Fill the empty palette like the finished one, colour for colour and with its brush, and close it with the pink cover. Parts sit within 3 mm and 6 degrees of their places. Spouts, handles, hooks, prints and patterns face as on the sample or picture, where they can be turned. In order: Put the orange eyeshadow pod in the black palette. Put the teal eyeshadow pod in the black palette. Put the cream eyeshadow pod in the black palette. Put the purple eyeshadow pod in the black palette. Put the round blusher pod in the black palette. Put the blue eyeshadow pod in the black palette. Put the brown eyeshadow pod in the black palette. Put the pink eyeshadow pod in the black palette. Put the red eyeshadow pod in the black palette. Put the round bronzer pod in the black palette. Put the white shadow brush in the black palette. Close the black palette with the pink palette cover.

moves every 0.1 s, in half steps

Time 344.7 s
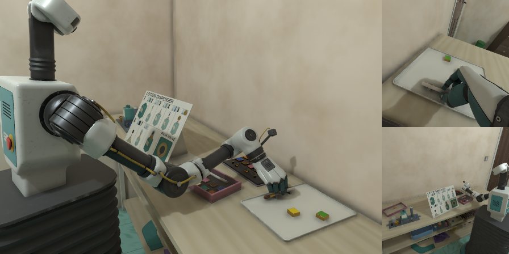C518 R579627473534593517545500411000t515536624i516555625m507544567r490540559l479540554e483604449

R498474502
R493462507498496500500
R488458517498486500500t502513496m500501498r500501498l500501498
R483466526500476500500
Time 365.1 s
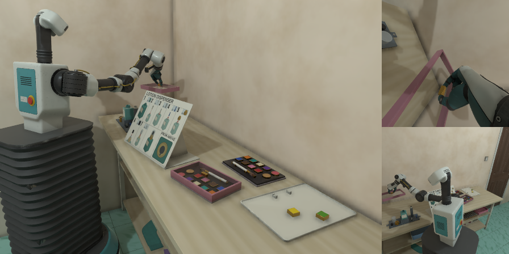C518 R442573726534588533431500572012t515528624i515565625m507544563r490542556l478542551e403557635

R496470498500502500500
R496484498
hold
hold
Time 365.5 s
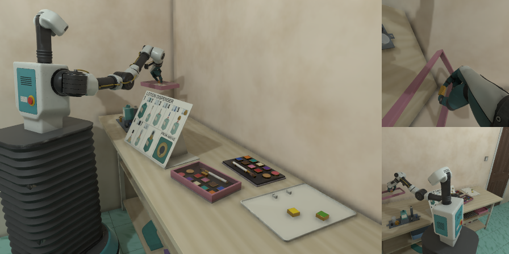C518 R442568726534588532431500573012t515528624i515565625m507544563r490542556l478542551e403555635

hold
hold
hold
R494498499
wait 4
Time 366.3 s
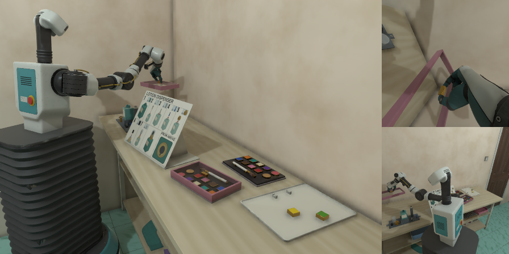C518 R441568727534588532431500573012t515528624i515565625m507544563r490542556l478542551e403555635

B497495498
B492487494
B487478490
B482471486
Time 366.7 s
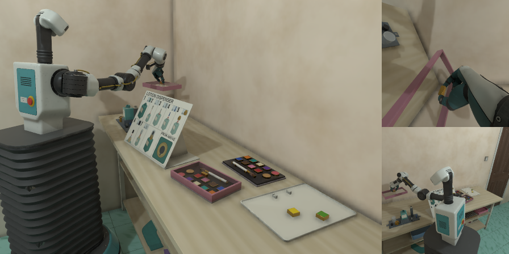C518 R448568718535588531433500574012t515528624i515565625m507544563r490542556l478542551e407555629

R504494488 B478465483
B476461481
B475459481
B475460481
